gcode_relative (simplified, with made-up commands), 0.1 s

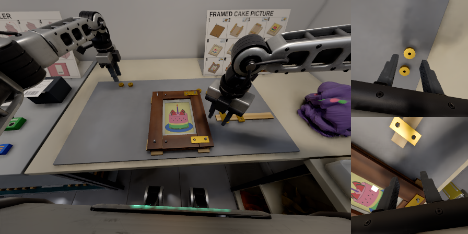R 357 -134 84, 0 0 -100, -60 -80 0, 39. L 608 305 70, 0 0 -100, 100 9 0, 40. Base. Head 2 53. Camera 114 3 406, 60 2 -80, 4 -100 0

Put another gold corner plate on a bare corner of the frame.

T1 G91 G1 X5.4 Y-5.5 Z0.0 A0.0 B0.0 C4.4 S39.1
